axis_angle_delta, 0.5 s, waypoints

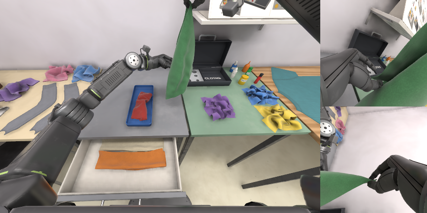R 596 -92 1212, 74 1 -67, 30 89 35, 0, tips 12 34 103, 15 45 104, 5 38 52, -9 36 47, -18 35 43. L 638 -70 991, -22 -93 -31, -97 23 0, 15, tips 12 -20 105, 13 -58 105, 5 -36 62, -8 -34 56, -18 -33 50. Base. Head 0 49. Camera 132 0 1269, 66 0 -75, 0 -100 0

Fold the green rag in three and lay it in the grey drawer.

right position: 0.0 0.0 0.0; thumb: 0.2 1.2 -0.5; index: 0.1 -1.1 -0.5; middle: 0.0 0.0 0.0; ring: 0.0 0.0 0.0; little: 0.1 -0.1 0.1
left position: -0.2 -0.6 -0.2; rotation: -0.35 -0.89 0.27 0.1; gripper: 1.5; thumb: 0.0 0.0 0.0; index: 0.0 -0.1 0.0; middle: 0.0 0.0 0.0; ring: 0.0 0.0 0.0; little: 0.0 0.0 0.0
